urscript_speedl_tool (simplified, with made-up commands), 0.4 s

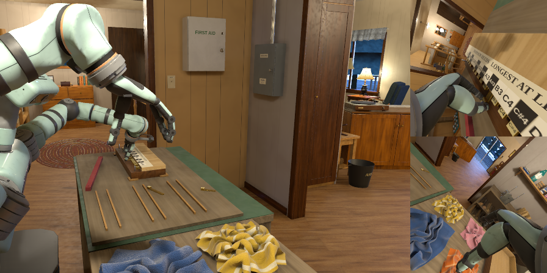R -113 135 566, 0 100 0, 92 0 40, 81, tips 13 -10 103, 18 89 104, 3 90 105. L -364 447 1465, -26 96 -12, 40 0 -92, 2, tips 13 -28 105, 13 -48 106, 5 -37 57. Base. Camera 506, 0 23 97, 100 -1 0

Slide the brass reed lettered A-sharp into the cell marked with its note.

right: speedl(in_tool([0.000, -0.001, 0.000, 0.00, 0.00, 0.00]), a=5)
right: rq_move(0)
right: set_thumb([0.000, 0.000, 0.000])
right: set_index([0.000, 0.000, 0.000])
right: set_middle([0.000, 0.000, 0.000])
left: speedl(in_tool([0.013, -0.001, -0.003, 0.00, 0.00, 0.00]), a=5)
left: rq_move(255)
left: set_thumb([0.000, 0.000, 0.000])
left: set_index([0.000, 0.000, 0.000])
left: set_middle([0.000, 0.000, 0.000])
set_base([0.000, 0.000, 0.000])
